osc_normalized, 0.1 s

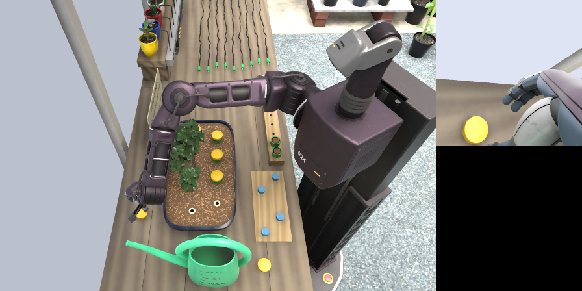R 556 -250 102, 0 1 -100, 30 -95 -1, 49, tips 13 9 105, 20 70 106, 5 70 105, -9 34 55, -18 33 50. Base. Camera 571 295 1060, -29 -52 -80, -87 50 -1

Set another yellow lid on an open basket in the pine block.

[0.003, -0.016, -0.064, -0.001, -0.001, -0.014, -0.21, 0.000, 0.000, 0.000, 0.000, 0.000, 0.000, 0.000, 0.000, 0.000, 0.000, 0.000, 0.000, 0.000, 0.000, 0.000, 0.000, 0.000, 0.000]
